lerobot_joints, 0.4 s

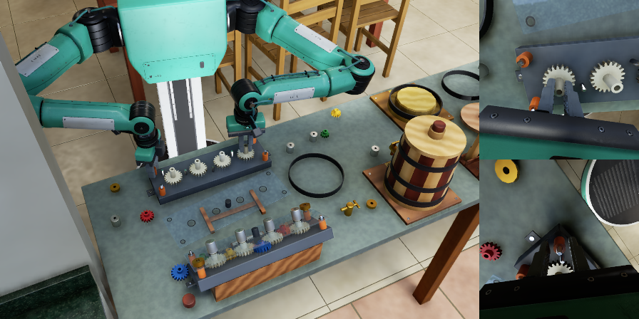R joints 91 41 -101 124 -95 81 13, 451 -136 52, 0 0 -100, -94 33 0, 31. L joints 72 44 -78 128 79 -97 79, 434 155 64, 0 0 -100, -5 -100 0, 15. Torso joints 579. Base. Camera 1423 -75 1092, -67 14 -73, 21 98 -1
{"right_j1.pos": 91.4, "right_j2.pos": 40.7, "right_j3.pos": -101.4, "right_j4.pos": 123.7, "right_j5.pos": -94.9, "right_j6.pos": 80.7, "right_j7.pos": 12.6, "right_grip.pos": 28, "left_j1.pos": 72.4, "left_j2.pos": 44.3, "left_j3.pos": -78.2, "left_j4.pos": 127.9, "left_j5.pos": 79.3, "left_j6.pos": -97.2, "left_j7.pos": 78.5, "left_grip.pos": 13, "t1.pos": 578.7, "forward.pos": 0.0, "left.pos": 0.0, "turn_left.pos": 0.0}

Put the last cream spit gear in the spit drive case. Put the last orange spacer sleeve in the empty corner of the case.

{"right_j1.pos": 92.5, "right_j2.pos": 40.9, "right_j3.pos": -100.4, "right_j4.pos": 124.1, "right_j5.pos": -93.4, "right_j6.pos": 81.6, "right_j7.pos": 12.5, "right_grip.pos": 28, "left_j1.pos": 72.3, "left_j2.pos": 44.3, "left_j3.pos": -78.2, "left_j4.pos": 127.9, "left_j5.pos": 79.2, "left_j6.pos": -97.2, "left_j7.pos": 78.6, "left_grip.pos": 0, "t1.pos": 578.7, "forward.pos": 0.0, "left.pos": -0.1, "turn_left.pos": 0.0}
